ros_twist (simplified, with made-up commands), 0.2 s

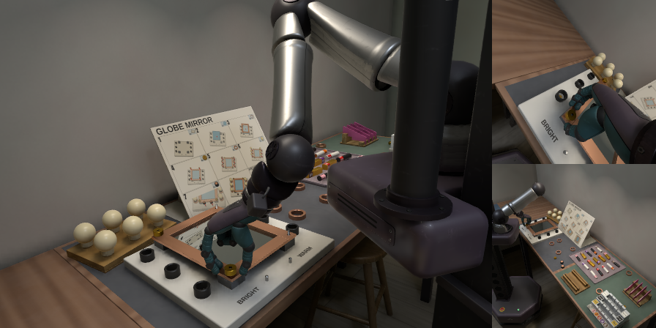R 146 358 64, 0 0 -100, 53 85 0, 35, tips 15 22 124, 24 72 125, 6 72 125, -10 41 65, -21 39 59. Base. Camera -401 446 436, 93 -22 -31, -25 -97 -6

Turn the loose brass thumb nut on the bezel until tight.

twist: {linear: {x: 0.000, y: -0.002, z: 0.000}, angular: {x: 0.01, y: 0.00, z: 0.27}}
gripper: {position: 0.035}
thumb: {thumb_x: 0.000, thumb_y: 0.000, thumb_z: 0.000}
index: {index_x: 0.000, index_y: 0.000, index_z: 0.000}
middle: {middle_x: 0.000, middle_y: 0.000, middle_z: 0.000}
ring: {ring_x: 0.000, ring_y: -0.005, ring_z: 0.003}
little: {little_x: -0.002, little_y: -0.001, little_z: 0.005}
cmd_vel: {linear: {x: 0.000, y: 0.000}, angular: {z: 0.00}}
